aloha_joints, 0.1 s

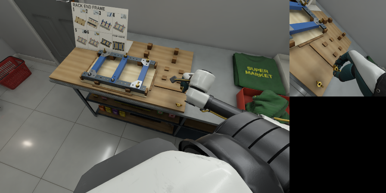R joints -28 54 128 11 -71 68, 341 -408 127, 0 0 -100, 85 -52 0, 9, tips 15 35 125, 24 58 126, 6 59 125, -10 43 56, -22 42 51. Torso joints 440. Base. Head -26 57. Camera 53 -36 709, 48 -23 -84, -44 -90 0
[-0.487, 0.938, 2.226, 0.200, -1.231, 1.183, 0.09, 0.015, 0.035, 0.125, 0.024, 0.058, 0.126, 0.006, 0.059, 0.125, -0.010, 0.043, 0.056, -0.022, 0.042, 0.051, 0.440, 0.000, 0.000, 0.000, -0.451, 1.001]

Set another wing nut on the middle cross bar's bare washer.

[-0.463, 0.906, 2.226, 0.196, -1.255, 1.148, 0.00, 0.016, 0.046, 0.122, 0.023, 0.051, 0.123, 0.006, 0.054, 0.123, -0.011, 0.043, 0.056, -0.021, 0.041, 0.052, 0.440, 0.007, 0.008, 0.030, -0.451, 1.001]
